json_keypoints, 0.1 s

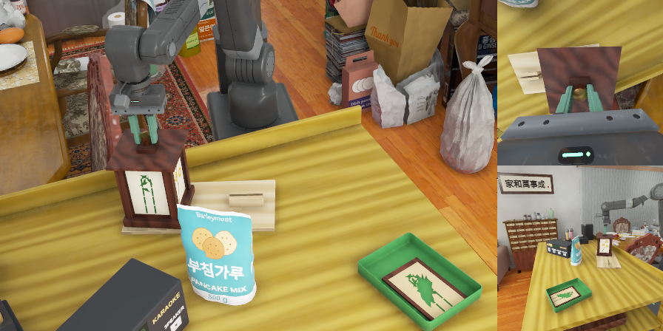R 493 -288 1091, 0 0 -100, -22 -97 0, 25. Camera 1730 -189 1906, -80 8 -60, 15 99 -8
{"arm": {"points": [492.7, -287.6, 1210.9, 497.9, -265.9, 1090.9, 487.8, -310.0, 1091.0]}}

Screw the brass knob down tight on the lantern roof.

{"arm": {"points": [493.0, -287.8, 1208.4, 496.7, -268.7, 1088.4, 487.7, -307.0, 1088.5]}}
